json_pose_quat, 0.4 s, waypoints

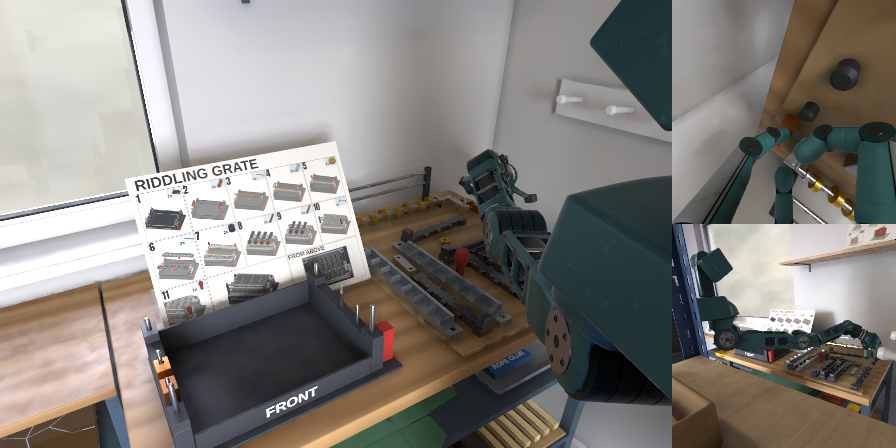R 811 -251 42, 61 -10 -79, -19 94 -27, 10, tips 0 0 153, 18 10 112, -17 10 113. Base. Camera -205 324 562, 87 -15 -46, -18 -98 -1
{"arm": {"position": [0.811, -0.251, 0.042], "rotation": [0.312, -0.134, 0.935, -0.100], "gripper": 0.010, "thumb": [0.000, 0.000, 0.153], "index": [0.018, 0.010, 0.112], "middle": [-0.017, 0.010, 0.113]}, "base": [0.000, 0.000, 0.000]}

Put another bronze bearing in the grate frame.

{"arm": {"position": [0.802, -0.252, 0.037], "rotation": [0.309, -0.075, 0.944, -0.087], "gripper": 0.011, "thumb": [0.000, -0.002, 0.153]}}
